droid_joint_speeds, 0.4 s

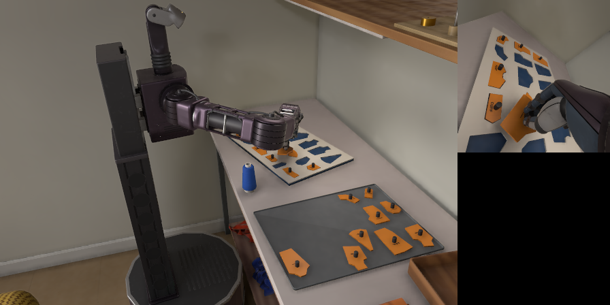R joints 87 57 -101 114 89 -41 -11, 448 -108 65, 0 0 -100, 41 91 0, 3, tips 12 29 105, 21 44 106, 5 45 105, -8 36 47, -19 35 43. Torso joints 567. Base. Camera -91 -1298 782, 22 84 -49, 95 -30 -8

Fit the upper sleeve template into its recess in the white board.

[-0.10, -0.45, 0.17, -0.40, 0.55, -0.24, -0.90, 1.00, 0.000, 0.000, 0.000, 0.000, 0.000, 0.000, 0.000, 0.000, 0.000, 0.000, 0.000, 0.000, 0.000, 0.000, 0.000, 0.000, 0.000, 0.000, 0.000]
